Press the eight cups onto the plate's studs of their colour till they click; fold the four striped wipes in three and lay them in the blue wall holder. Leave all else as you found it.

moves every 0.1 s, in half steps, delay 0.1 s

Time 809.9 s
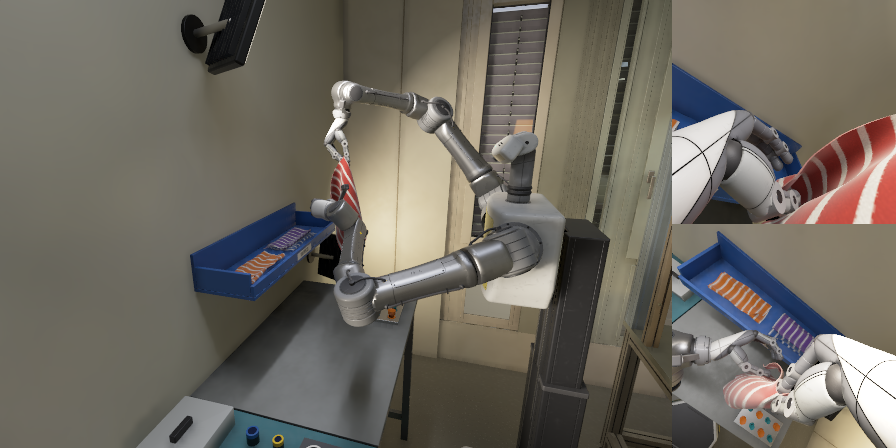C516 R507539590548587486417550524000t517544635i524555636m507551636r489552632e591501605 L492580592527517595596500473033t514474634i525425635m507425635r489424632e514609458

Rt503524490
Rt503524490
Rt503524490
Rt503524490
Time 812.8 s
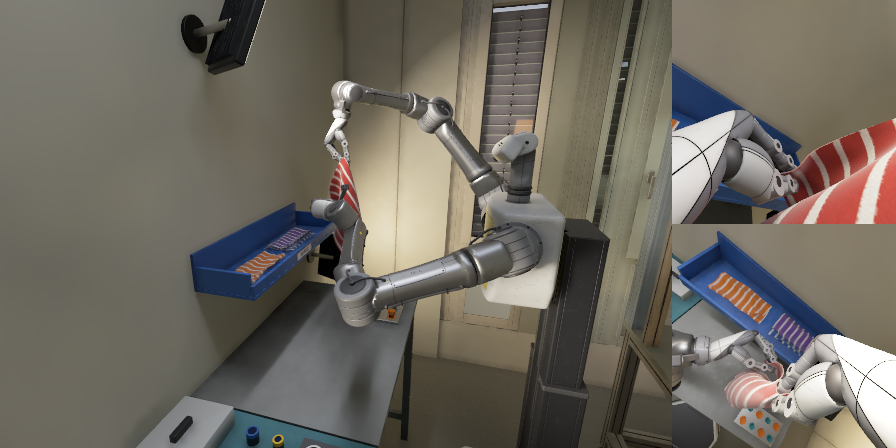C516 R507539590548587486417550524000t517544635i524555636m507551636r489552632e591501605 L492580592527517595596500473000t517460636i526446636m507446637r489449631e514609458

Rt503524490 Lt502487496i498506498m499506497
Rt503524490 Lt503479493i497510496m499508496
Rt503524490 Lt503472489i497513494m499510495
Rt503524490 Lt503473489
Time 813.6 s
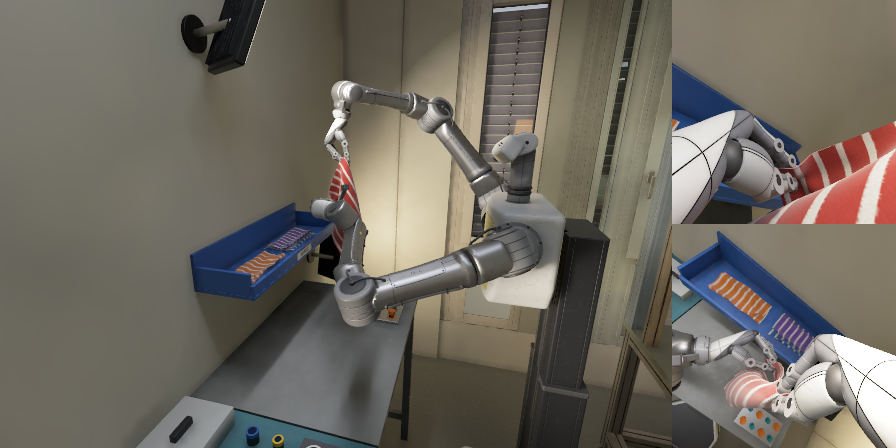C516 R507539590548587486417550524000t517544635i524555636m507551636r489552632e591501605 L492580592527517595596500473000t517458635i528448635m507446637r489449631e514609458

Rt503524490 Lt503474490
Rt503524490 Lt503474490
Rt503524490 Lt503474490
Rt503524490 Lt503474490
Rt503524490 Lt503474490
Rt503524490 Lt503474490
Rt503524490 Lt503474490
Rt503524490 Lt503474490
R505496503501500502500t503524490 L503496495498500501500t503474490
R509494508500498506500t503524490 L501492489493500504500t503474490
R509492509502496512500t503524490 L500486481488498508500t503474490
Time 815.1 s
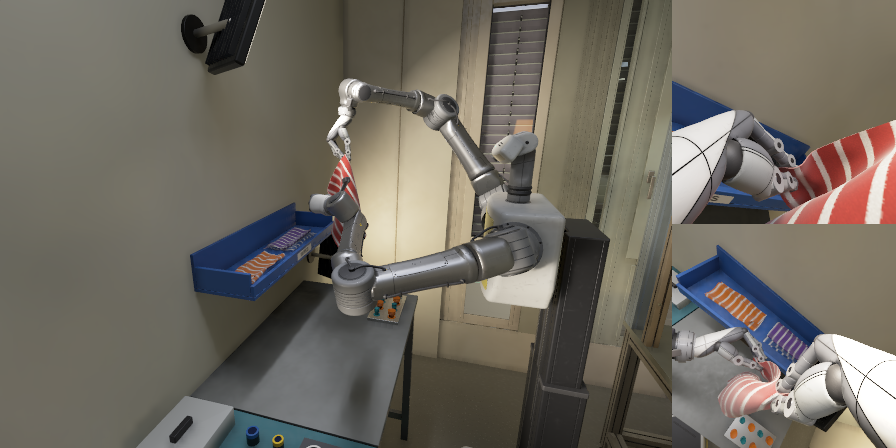C516 R508537592538592489411540523000t517544635i524555636m507551636r489552632e597498609 L490577586524530592596504474000t517458636i528448635m507446637r489449631e512598452

R503490497501496515500t503524490 L494476462481498513500t503474490
R503490497501498515500t503524490 L496476461481498513500t503474490
R502490493503498514500t503524490 L496474461480498511500t503474490
R501490491503496516500t503524490 L496474461480498511500t503474490
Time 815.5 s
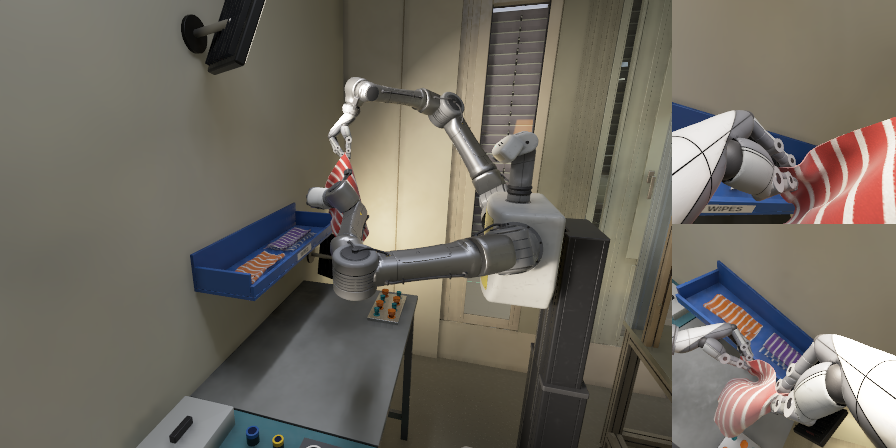C516 R508535592529595491407530521000t517544635i524555636m507551636r489552632e602496611 L488573578519543588596509475000t517458636i528448635m507446637r489449631e512584444

R501492491503496514500t503524490 L496472461483498512500t503474490
R501494489501496515500t503524490e512494498 L495476460483496512500t503474490
R498494488501498515500t503524490e511494496 L495474460480496511500t503474490
R497494486503498514500t503524490 L495474460480498511500t503474490
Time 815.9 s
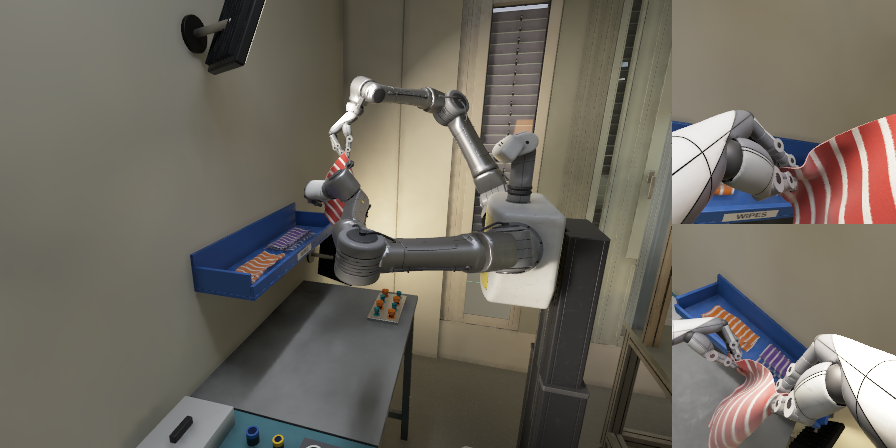C516 R507534590519598493404520518000t517544635i524555636m507551636r489552632e607495612 L486569570513556582596514476000t517458636i528448635m507446637r489449631e514573438

R497494486503496514500t503524490 L493472460481498513500t503474490e516444473
R497496486503496514500t503524490 L492474458481498513500t503474490
R497498486503498514500t503524490 L494472458482498510500t503474490
R497496484503498514500t503524490 L494474458482498510500t503474490
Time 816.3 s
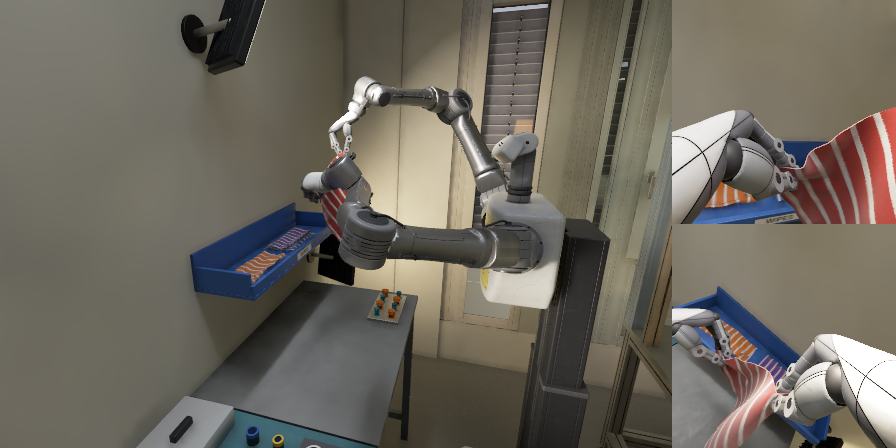C516 R505533587510599496402511517000t517544635i524555636m507551635r489552632e610493612 L484564561507567574595518475000t517458636i528448635m507446637r489449631e518561432

R496496482501498515500t503524490 L494474458481498513500t503474490
R494498481503496514500t503524490 L494474458481498513500t503474490
R494500481502496512500t503524490 L494474458480496511500t503474490
R493500479502496512500t503524490e494506506 L494472458482496510500t503474490
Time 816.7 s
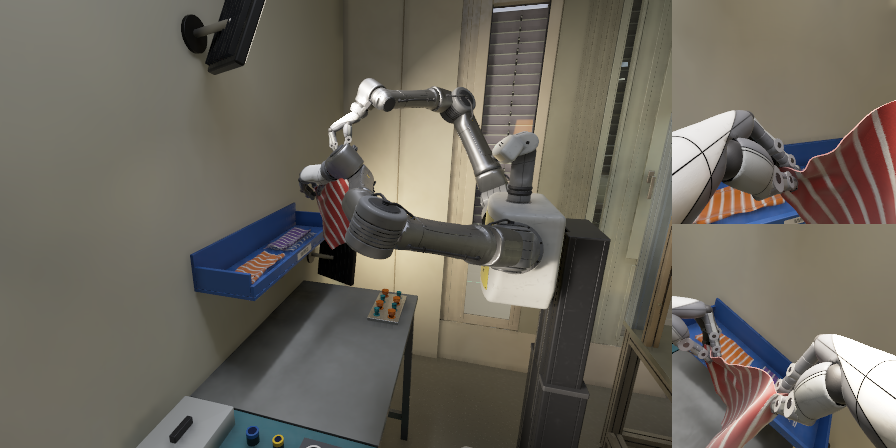C516 R503533583500600498401501515000t517544635i524555636m507551635r489552632e612492612 L482559551500576565594523474000t517458636i528448635m507446637r489449631e522553427

R492500477501498515500t503524490e493508511 L494472458483498512500t503474490
R493500479501498515500t503524490 L494474456481498513500t503474490
R492502477502496512500t503524490 L494472458481498513500t503474490
R492502475502496512500t503524490 L494472456480496511500t503474490e518472485
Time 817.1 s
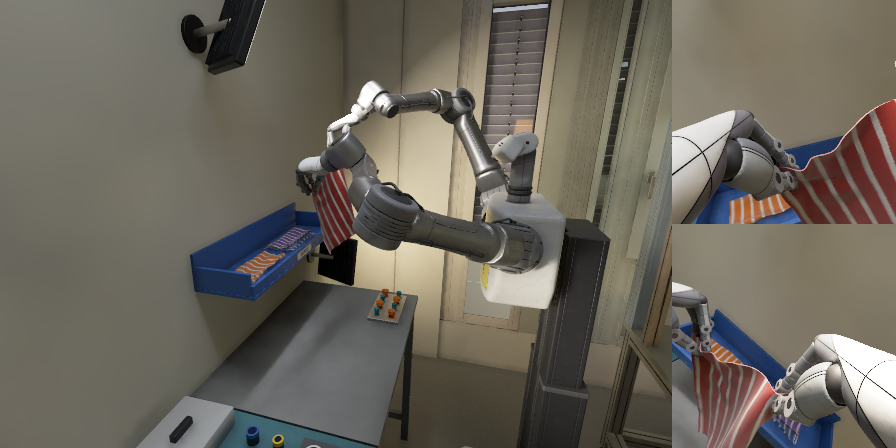C516 R500533579491600499401492513000t517544635i524555636m507551635r489552632e612493613 L480555542492583555592527472000t517458636i528448635m507446637r489449631e526547423

R491502473503496514500t503524490 L494472456482498510500t503474490e519472487
R491504473501498515500t503524490e491502497 L494472456483498512500t503474490
R491502472500498513500t503524490e483510506 L494474456481498513500t503474490
R489504472502496512500t503524490e480508503 L494472456481496513500t503474490
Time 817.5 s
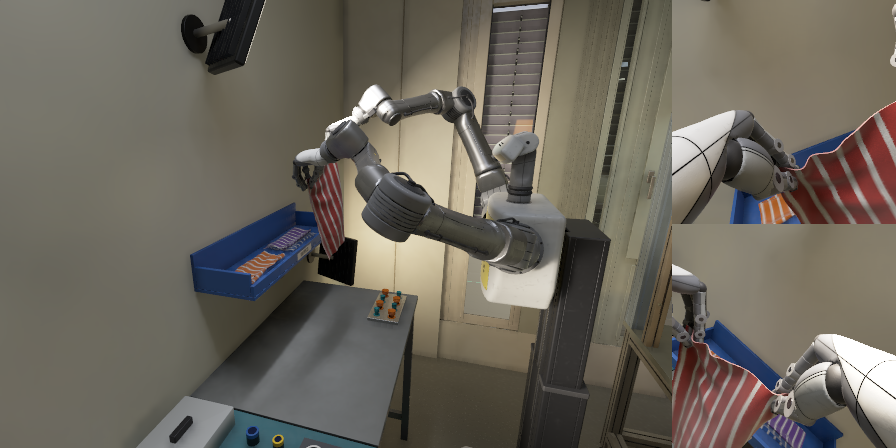C516 R497534573482598500402483511000t517544635i524555636m507551635r489552632e612492611 L478549532484588544590531470000t517458636i528448635m507446637r489449631e530542420

R487506473502496512500t503524490 L494474458480496511500t503474490
R487506468501496515500t503524490 L494474458482498510500t503474490
R487504468501498515500t503524490 L494472456483498512500t503474490
R487506466502498512500t503524490 L495472453483498512500t503474490
